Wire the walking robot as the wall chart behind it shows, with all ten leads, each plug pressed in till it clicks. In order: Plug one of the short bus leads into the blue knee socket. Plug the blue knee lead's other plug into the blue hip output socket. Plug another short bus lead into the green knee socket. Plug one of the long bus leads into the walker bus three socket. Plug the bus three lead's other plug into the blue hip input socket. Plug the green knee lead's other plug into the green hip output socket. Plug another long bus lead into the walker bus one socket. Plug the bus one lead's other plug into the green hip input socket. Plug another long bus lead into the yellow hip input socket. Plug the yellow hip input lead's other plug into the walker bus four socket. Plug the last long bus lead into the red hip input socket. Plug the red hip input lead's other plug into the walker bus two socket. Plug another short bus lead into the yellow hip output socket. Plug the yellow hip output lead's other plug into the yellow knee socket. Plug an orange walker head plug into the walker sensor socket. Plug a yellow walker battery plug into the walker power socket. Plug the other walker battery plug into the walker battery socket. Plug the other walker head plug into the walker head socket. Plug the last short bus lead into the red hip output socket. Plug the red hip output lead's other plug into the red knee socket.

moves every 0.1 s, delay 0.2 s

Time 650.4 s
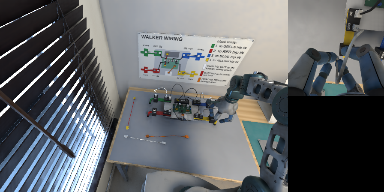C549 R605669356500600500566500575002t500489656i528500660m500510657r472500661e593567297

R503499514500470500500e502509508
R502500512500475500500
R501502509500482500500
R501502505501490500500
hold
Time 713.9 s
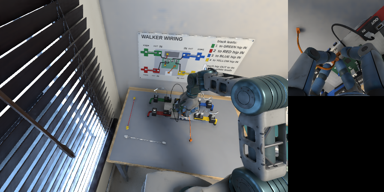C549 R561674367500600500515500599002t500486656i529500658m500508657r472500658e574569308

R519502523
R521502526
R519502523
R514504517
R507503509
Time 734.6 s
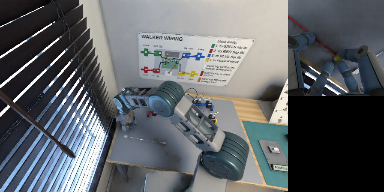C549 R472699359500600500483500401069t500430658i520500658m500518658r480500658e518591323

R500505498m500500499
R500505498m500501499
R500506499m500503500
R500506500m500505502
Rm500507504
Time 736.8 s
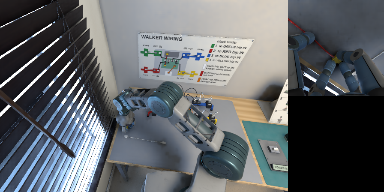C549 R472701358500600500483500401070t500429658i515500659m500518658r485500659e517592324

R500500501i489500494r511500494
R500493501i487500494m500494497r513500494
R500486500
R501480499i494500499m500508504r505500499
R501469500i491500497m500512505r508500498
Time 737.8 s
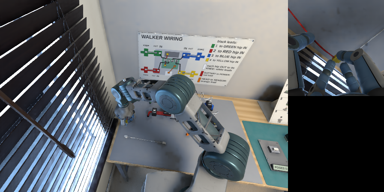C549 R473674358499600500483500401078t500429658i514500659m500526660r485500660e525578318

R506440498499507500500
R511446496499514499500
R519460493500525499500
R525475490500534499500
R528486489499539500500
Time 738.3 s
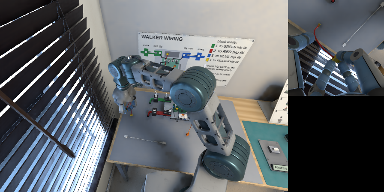C549 R480644356499600501456501410071t500429658i514500659m500520658r485500660e534567311

R528491488499540500500
R528493488499540500500
R528493488499541500500
R528492488499541500500
R529492489499540500500
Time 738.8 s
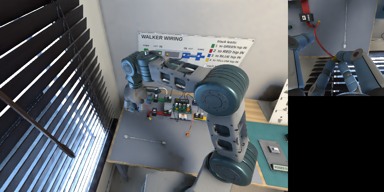C549 R493639350499600501410499457071t500429658i514500659m500520658r485500660e547560303

R529493489499540500500
R530495490499540499500
R533496492499539499500e522498483
R536498494499538500500
R539500494499537500500
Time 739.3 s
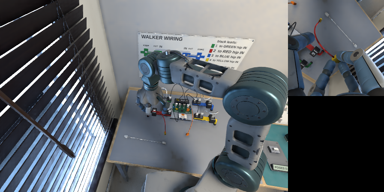C549 R509636344500600500405500530071t500429658i514500659m500520658r485500660e560557294

R539501496500537500500
R539501496500536500500
R541501496499536500500
R541501497499537500500
R540502497499537500500
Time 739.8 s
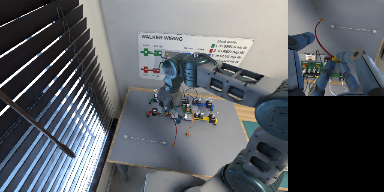C549 R530636342499600500445499584071t500429658i514500659m500520658r485500660e571554284

R540502496500536499500
R539504496500534499500
R532516499500528500500
R525529502500520500500
R516540507499510499500
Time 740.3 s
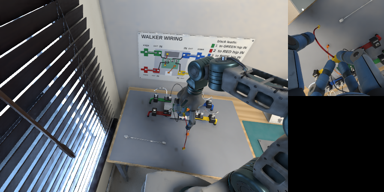C549 R552641340499600500509500600071t500429658i514500659m500520658r485500660e578553277

R509544511
R507542518500500500500
R508536524501500500500e495514530
R508530528
R507525529501500500500
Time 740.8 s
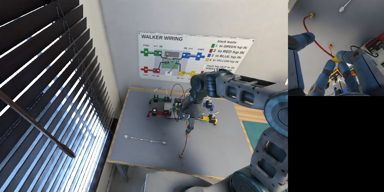C549 R557661347500600499515501599071t500429658i514500659m500519658r485500660e576558289

R506520528
R505515525
R504512524
R503511524
R503511523
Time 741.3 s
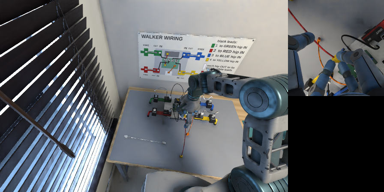C549 R560671362500600500515500599071t500429658i514500659m500519658r485500660e574565304

R503510521
R502506513
hold
hold
hold
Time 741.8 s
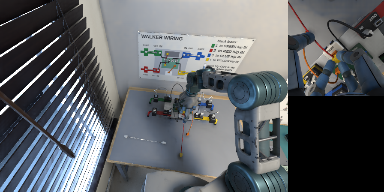C549 R561675370500600500515500599071t500429658i514500659m500519658r485500660e573569312

hold
hold
R500504500
R499508500
R499508500
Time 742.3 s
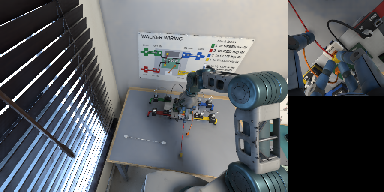C549 R561676370500600500515500599071t500429658i514500659m500519658r485500660e573569312

R500507501
R500507501
R501508501
R501508500i495500497m500499499r505500497
R500508498i494500496
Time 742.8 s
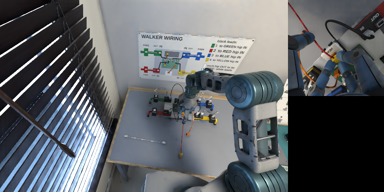C549 R561678371500600501515499599071t500429658i514500659m500519658r485500659e573570314

R500507498i493500496r506500496
R500504498i489500494r509500495
R500500498i487500494r512500494
R500494499i488500495
R500489498
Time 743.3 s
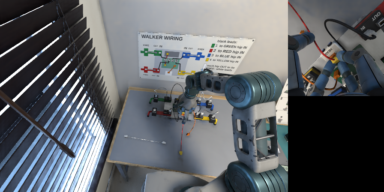C549 R561679370500600500515500599070t500429658i515500658m500518657r485500658e573570313

R499487497
R499491491e503497488
R498495487e502497488
R499498489
hold
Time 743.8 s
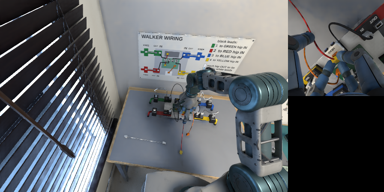C549 R561675367500600500515500599070t500429658i514500659m500518657r485500658e573569309

hold
hold
hold
R499500500500508500500
R498500500500517500500
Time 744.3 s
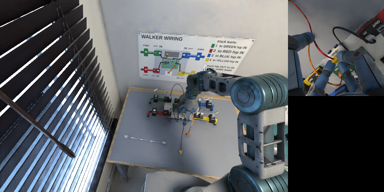C549 R561675366500600500516500599070t500429658i514500659m500518657r485500658e574568308

R497499500500524500500
R496499501500529500500
R495499500500532500500
R496500500500532500500
R497500500500527500500
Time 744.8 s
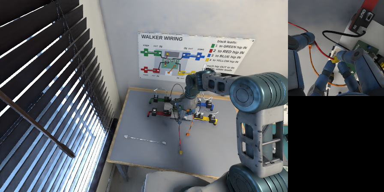C549 R559674366500600500557500582070t500429658i514500659m500518657r485500658e572567309

R497500500500520500500
R498500500500511500500
hold
hold
hold
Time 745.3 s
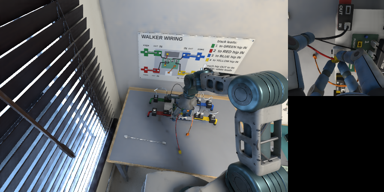C549 R558674366500600500580500561070t500429658i514500659m500518657r485500658e572567309

Rt500517500i495500498m500495500r505500499
Rt500521501i493500497r508500498
Rt500514503i490500496m500496500
Rt500511503i487500494r511500496
Rt500513502i486500493m500498500r513500494
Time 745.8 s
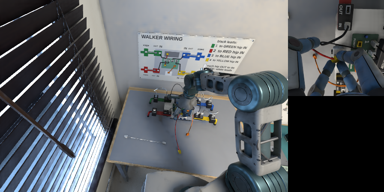C549 R558674366500600500579500561048t500447660i514500659m500515658r485500660e572567309

Rt500516500m500497499r514500493
Rt500517499m500496499
Rt500517498m500496498
hold
hold
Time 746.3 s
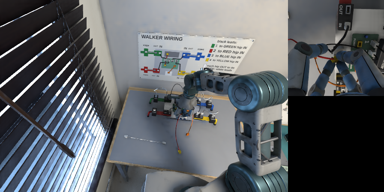C549 R558674366500600500579500561023t500471660i514500659m500513658r485500660e572567309

hold
hold
R501501497500486500500
R502503495500472500500
R503504495500466501500e504503496
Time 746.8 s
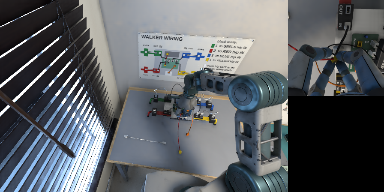C549 R558675365500600500570500571019t500475659i514500659m500513657r485500660e572567309

R504504496500466500500
R505502497500466500500
R504499498500468500500
R504502500500480500500
R502506500
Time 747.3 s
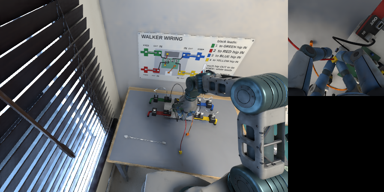C549 R560676364500600500518500598019t500475659i514500659m500513657r485500660e573567307

R500506503
R500502505500500500500
R501500505
R501501505
R501501505
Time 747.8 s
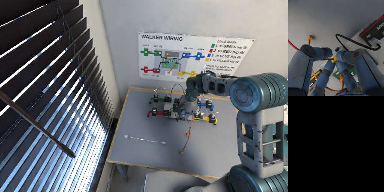C549 R561678365500600500515500599018t500475659i514500659m500512657r485500660e573569309

R501501506t500507498i497500498m500502500r504500497
R500502506i495500497m500503501r506500496
R500502504i493500496r507500496
Ri490500495m500501501r511500495
Ri488500494r514500493
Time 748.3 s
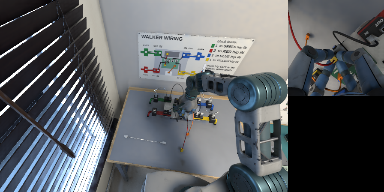C549 R561678367500600500515500599013t500482657i514500658m500514657r484500659e573570311

Ri487500493
hold
Rt500505500i498500499m500494500r503500499
hold
Rt500499500m500494499
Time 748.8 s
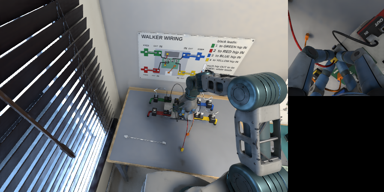C549 R561678367500600500515500599009t500483658i515500658m500512658r484500659e573570311

Rm500493499
hold
R500501500t500501500m500498499r505500498
Rt500510495i484500491m500486491r518500490
R500501499t500518490i471500482m500474481r530500481
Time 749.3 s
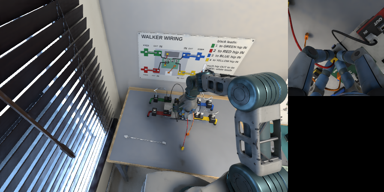C549 R561678368500600500515500599007t500482658i515500659m500508658r484500659e573570311

R500497498t500523486i463500474m500466473r538500473
R500493498i464500474
R500489498
R500487500
R500492501
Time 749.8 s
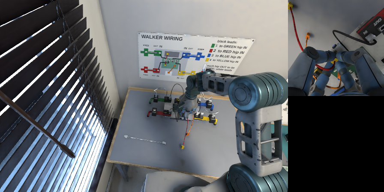C549 R561675367500600500515500599002t500485656i514500658m500507657r486500658e573568310

hold
hold
hold
Rt500519490i506500500r494500500
hold
Ri506500500r494500500
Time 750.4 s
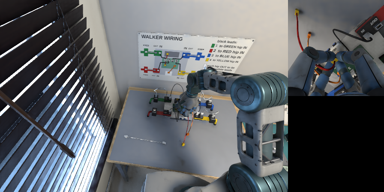C549 R561674367500600500515500599002t500485656i514500658m500507657r486500658e574568309

Ri506500500r494500500
Ri506500499r494500499
Rt500520489i507500500r493500500
hold
hold
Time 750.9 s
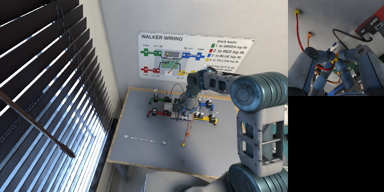C549 R561674367500600500515500599002t500485656i523500657m500507657r477500658e574568309

hold
hold
R496499509i502500501r498500501
R492499519
R487499529
